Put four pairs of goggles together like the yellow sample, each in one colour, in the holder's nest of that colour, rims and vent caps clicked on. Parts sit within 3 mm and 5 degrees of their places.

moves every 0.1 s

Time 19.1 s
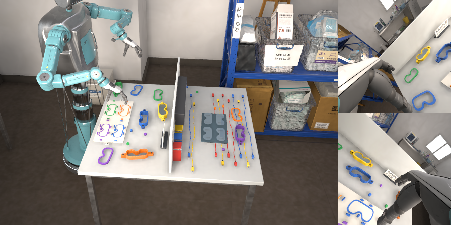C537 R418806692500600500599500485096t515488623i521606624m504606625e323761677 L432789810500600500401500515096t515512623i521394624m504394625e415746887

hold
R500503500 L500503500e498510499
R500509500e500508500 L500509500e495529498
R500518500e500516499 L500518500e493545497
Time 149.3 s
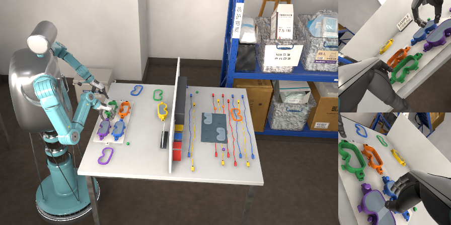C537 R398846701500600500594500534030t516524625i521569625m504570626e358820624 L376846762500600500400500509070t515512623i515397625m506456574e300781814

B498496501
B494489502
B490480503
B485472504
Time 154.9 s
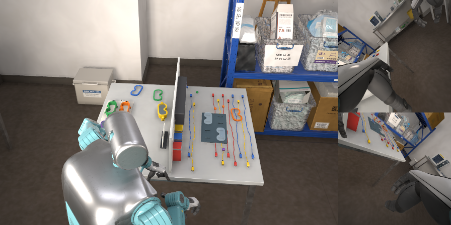C537 R526846515500600500580500560030t516524625i521569625m504570626e512820430 L487846566500600500402500479071t515512623i515396624m506456574e400781593

B507483503
B505489502
B503495501
B502497500
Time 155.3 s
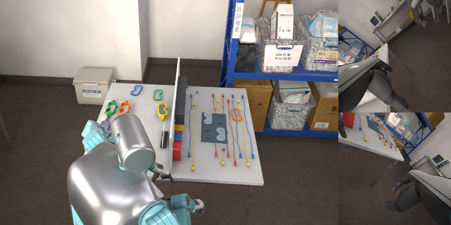C537 R531846512500600500579500561030t516524625i521569625m504570626e517820427 L492846563500600500402500478071t515512623i515396624m506456574e404781590

B506495500
B512489500
B518482499
B523477498
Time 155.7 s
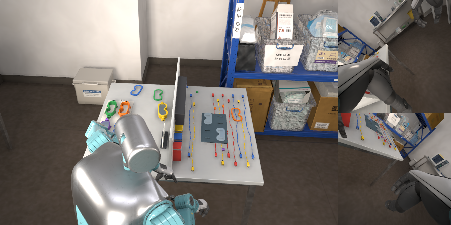C537 R537846512500600500579500561030t516524625i521569625m504570626e523820426 L498846563500600500402500478071t515512623i515396624m506456574e410781589

B529472498
B534467499
B538463499
B542460498
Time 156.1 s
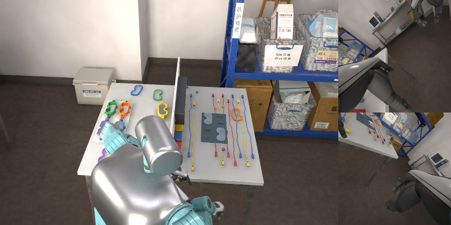C537 R557846509500600500580500561030t516524625i521569625m504570626e543820423 L518846560500600500402500479071t515512623i515396624m506456574e430781587

B545457498
B547455498
B549453498
B550451497
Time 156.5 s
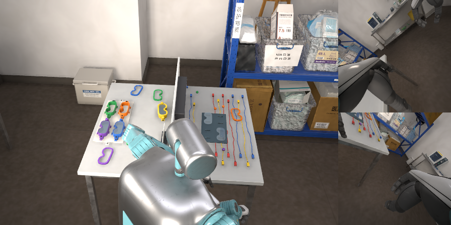C537 R585846504500600500580500560030t516524625i521569625m504570626e571820419 L547846555500600500402500479071t515512623i515396624m506456574e459781583

B550451497
B550451497
B550452498
B548454498
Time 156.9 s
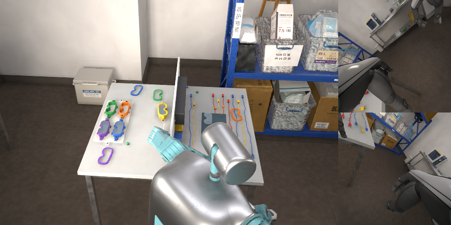C537 R616846498500600500580500559030t516524625i521569625m504570626e601820414 L578846550500600500402500480071t515512623i515396624m506456574e491781579

B546456498
B543459498
B539462498
B535466498
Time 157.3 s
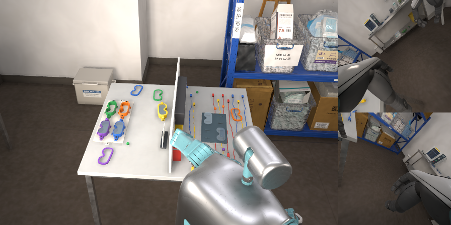C537 R643846494500600500581500559030t516524625i521569625m504570626e626820409 L605846546500600500402500481071t515512623i515396624m506456574e517781575

B530471499
B525476499
B520481499
B514486499
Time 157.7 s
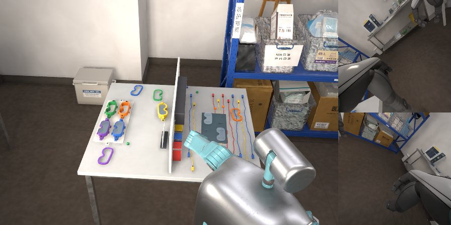C537 R659846491500600500581500559030t516524625i521569625m504570626e642820406 L621846543500600500402500481071t515512623i515396624m506456574e533781572

B508492500
B504498500
B506505502
B513512504
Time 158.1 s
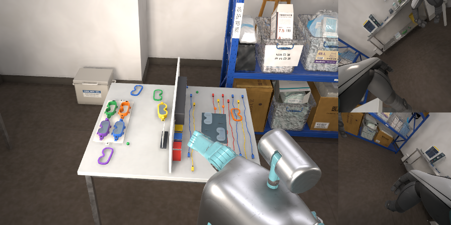C537 R661846491500600500581500559030t516524625i521569625m504570626e645820407 L623846543500600500402500481071t515512623i515396624m506456574e537781573

B522518507
B530525510
B537531512
B542535514
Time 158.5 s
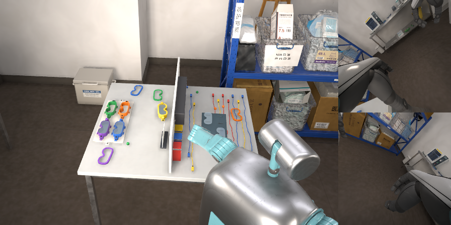C537 R664846509500600500579500561030t516524625i521569625m504570626e650820424 L625846560500600500402500478071t515512623i515396624m506456574e537781587

B546539516
B549541517
B551543517
B551543517
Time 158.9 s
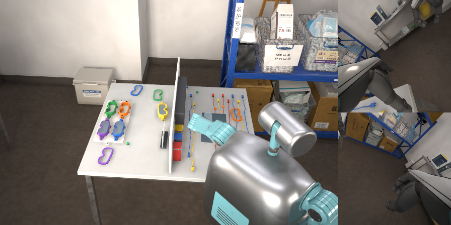C537 R669846540500600500576500565030t516524625i521569625m504570626e659820454 L627846589500600500404500473071t515512623i515396624m506456574e538781611

B549542516
B546540515
B542536514
B537531513
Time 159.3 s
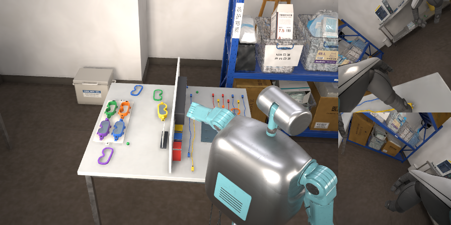C537 R671846570500600500573500568030t516524625i521569625m504570626e665820484 L627846617500600500405500469071t515512623i515396624m506456574e537781635

B531526511
B524520508
B516514505
B508506503
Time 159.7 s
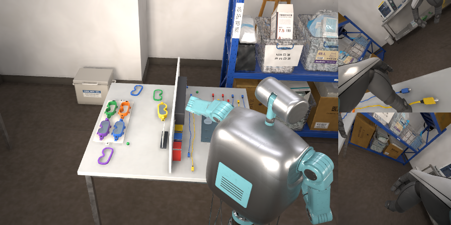C537 R672846587500600500571500570030t516524625i521569625m504570626e668820500 L626846633500600500406500466071t515512623i515396624m506456574e536781648

hold
hold
hold
hold
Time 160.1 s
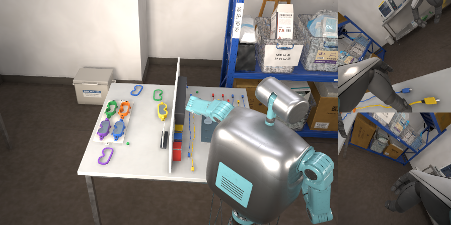C537 R672846587500600500571500570030t516524625i521569625m504570626e669820500 L626846632500600500406500466071t515512623i515396624m506456574e536781648

hold
hold
hold
hold
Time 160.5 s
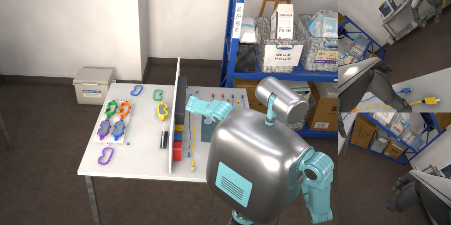C537 R672846587500600500571500570030t516524625i521569625m504570626e669820501 L626846633500600500406500466071t515512623i515396624m506456574e536781648

hold
hold
hold
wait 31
R512500500 L493500509500504500500t501491502i500504501
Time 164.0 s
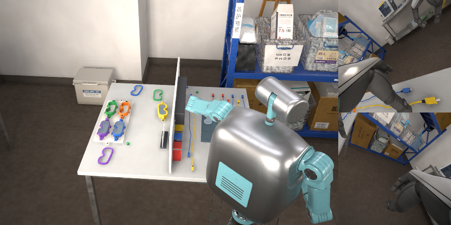C537 R672846587500600500571500570030t516524625i521569625m504570626e669820501 L626846633500600500406500467070t515512623i515396624m506456574e536781648

R526500500500499500500 L485501520500509500500t501486502i500509501
R541500501 L475502533500514500500t500485499i500512500
R550500501500498500500 L470502540500517500500t500488494
R552500501 L469502541500516500500t500489487i500504497
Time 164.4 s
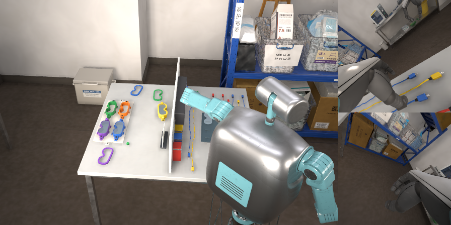C537 R690846587500600500569500572030t516524625i521569625m504570626e676817499 L616847647499600500401499486044t516493621i515411625m506456574e528768649

R548500500500499500500 L472504538500513500500t500490485i499506489
R546500501500499500500 L473506536500511500500t499495491i500510483
R546500501500498500500 L473507537500510500500t499498498i500505495
R547500501 L472508538500509500500t500500499i500497501
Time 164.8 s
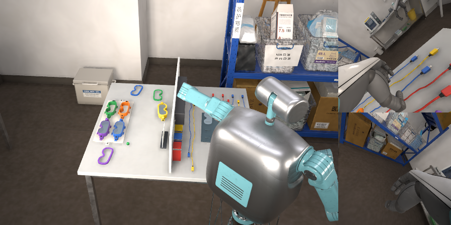C537 R709846588499600500568501573030t516524625i521569625m504570626e686813498 L604850662499600500400499501033t515486610i515419615m506456574e524760649

R549500500500498499500e523485500 L471511540500507500500i500501497
R551500501 L468514543500506500500t500498499i500504496m500500499
R545500501501499500500 L468518543t500496500i501506497m500500497
R533500501501499500500 L470522540500502499500t500500499i500499500m501500500
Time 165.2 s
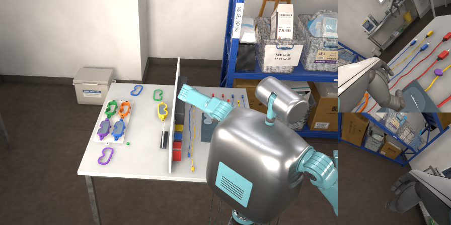C537 R728846588499600500567500574030t516524625i521569625m504570626e694807499 L591856680500600500400500508029t515483609i516423612m506456573e525763649

R519499500 L477523530t500498499i500500499m500500501
R508500499 L486521517t500502499i500499497
L494515507t500499500i500501500
L498507502t500497499i500503500m500500497
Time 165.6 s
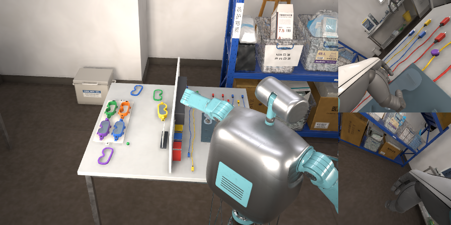C537 R732846588500600500566500575030t516524625i521569625m504570626e696806499 L586863687500600500400500509029t515484608i515422610m506456574e528770649

R499500500 Lt500501500i500499498m500500501
Lm500500501
L500500500
hold
hold
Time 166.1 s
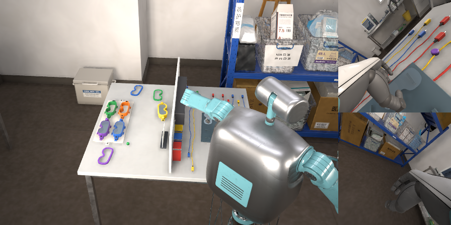C537 R732846588500600500566500575030t516524625i521569625m504570626e696806499 L586864687500600500400500509031t515485608i516421608m506456574e529770649

L500503501
L500506501500501500500
L500507501
L500507500t501498499i501503500
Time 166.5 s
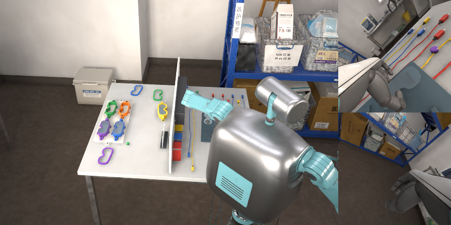C537 R732846588500600500566500575030t516524625i521569625m504570626e696806499 L586866687500600500400500509031t515485608i516421608m506456574e530772649

L500506500t501496499i501506500
L500505500t501496499
Lt501496499i501505499
Lt500496500i500505500
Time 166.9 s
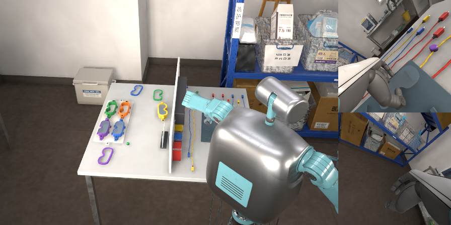C537 R732846588500600500566500575030t516524625i521569625m504570626e696806499 L586867687500600500400500509023t517480606i517428607m506456574e531773649

Lt500497500i500505500
Li500505500
Lt500501499i500501499
Lt500498499i500503498m500500498
L499501500t500498499i500502499m500500497
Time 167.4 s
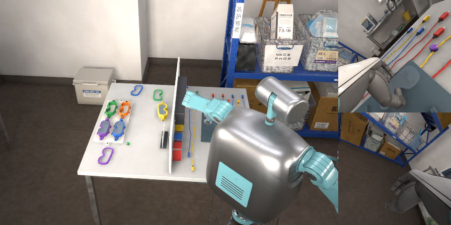C537 R732846588500600500566500575030t516524625i521569625m504570626e696806499 L586867687500600500400500509020t516479606i517430607m506456573e531773649

Lt500496499i500504499m500500497
Lm500500497
L501494500m500500497
L501482499m500500497
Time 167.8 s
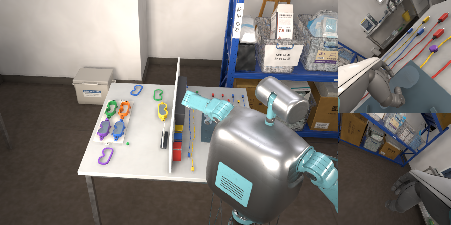C537 R732846588500600500566500575030t516524625i521569625m504570626e696806499 L586866687500600500400500509019t516478606i517430608m506456569e530773649

L507470492500498501500
L516464479500495500500
L523469469499492500500
L526481465499491500500
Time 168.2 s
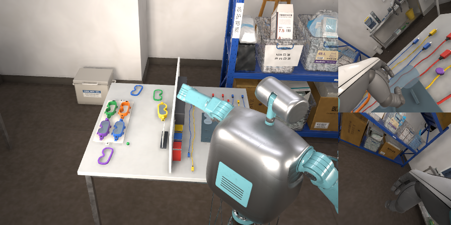C537 R732846588500600500566500575030t516524625i521569625m504570626e696806499 L593853678499600500400499501019t516478606i517430608m506456568e524762649

L527491464499491500500
L526495465499492500500
L525495467500492500500
L524496469500492499500
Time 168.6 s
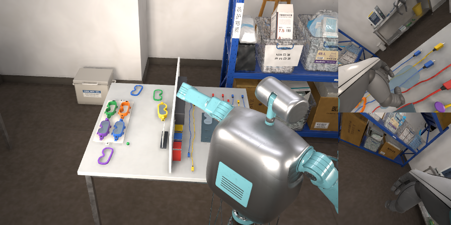C537 R732846588500600500566500575030t516524625i521569625m504570626e696806499 L603851664499600500400499490019t516478606i517430608m506456568e523760649

L525496467499492499500
L529495460499490500500
L534494455500488500500
L536493455501488500500
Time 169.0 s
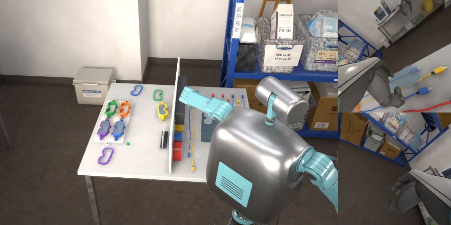C537 R732846588500600500566500575030t516524625i521569625m504570626e696806499 L616849646499600499403499476019t516478606i517430608m506456568e527767649

L534493459501489500500
L526494468500491499500
L516496478500494499500
L508498489500497500500
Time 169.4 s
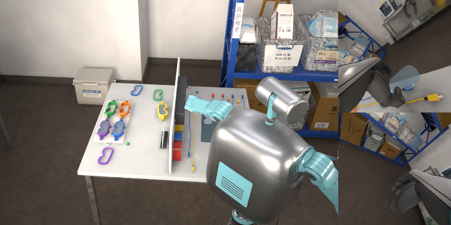C537 R732846588500600500566500575030t516524625i521569625m504570626e696806499 L625846634500600500406500465019t516478606i517430608m506456568e534779648

hold
hold
hold
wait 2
B497497500
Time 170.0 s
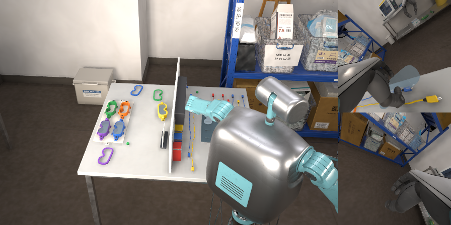C537 R732846588500600500566500575030t516524625i521569625m504570626e696806499 L626846634500600499406500465019t516478606i517430608m506456568e535780648

B490491502
B481483503
B472475505
B464468506
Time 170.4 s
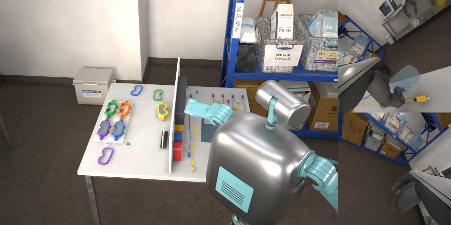C537 R730846579500600500566500575030t516524625i521569625m504570626e695806490 L624846625500600499407499464019t516478606i517430608m506456568e533780638

B458462507
B455459507
B453457508
B453458508
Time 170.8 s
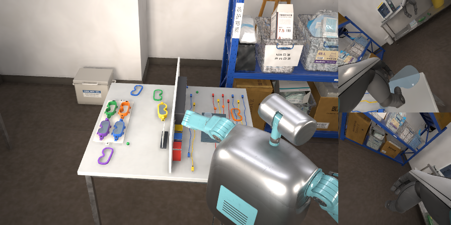C537 R727846556500600500564500577030t516524625i521569625m504570626e694806467 L620846599500600499407500462019t516478606i517430608m506456568e529780610

B456460508
B461464507
B467470505
B474477504
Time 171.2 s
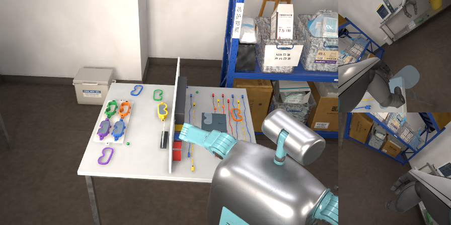C537 R725846535500600500562500578030t516524625i521569625m504570626e694806445 L617846575500600500408500460019t516478606i517430608m506456568e526780585

B483485503
B492493502
B497502503
B495511508
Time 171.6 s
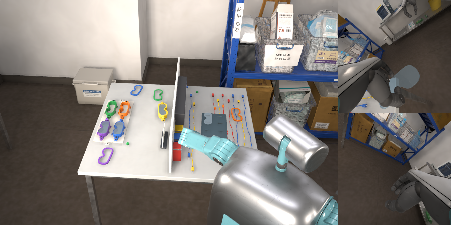C537 R724846530500600500562500579030t516524625i521569625m504570626e693806439 L616846570500600500409499460019t516478606i517430608m506456568e524780578

B489521515
B482529522
B477536528
B473543534
